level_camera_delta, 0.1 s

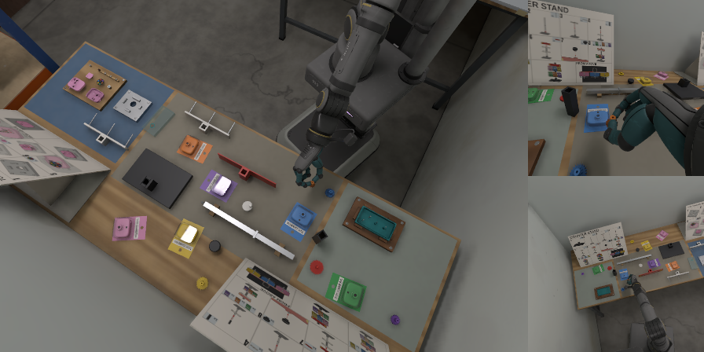R 108 744 230, 26 80 -54, -89 -1 -45, 0, tips 15 29 90, 16 46 92, 6 37 56. Base. Camera 1640, -2 95 32, 100 2 0

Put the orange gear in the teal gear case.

R545500475500476499500t501503499i500497499m500500500 B500500500
